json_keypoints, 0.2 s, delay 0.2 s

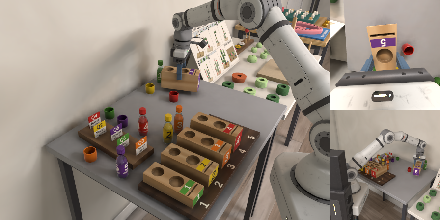R 467 -539 867, 0 0 -100, 19 98 0, 58. Base. Camera 471 610 1417, 5 -84 -54, -100 -6 1
{"arm": {"points": [467.7, -538.9, 986.5, 460.0, -577.1, 866.5, 474.9, -500.5, 866.5]}, "base": [0.0, 0.0, 0.000]}

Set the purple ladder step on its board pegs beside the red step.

{"arm": {"points": [430.0, -471.5, 1018.6, 420.8, -504.3, 898.6, 439.2, -438.9, 898.5]}}
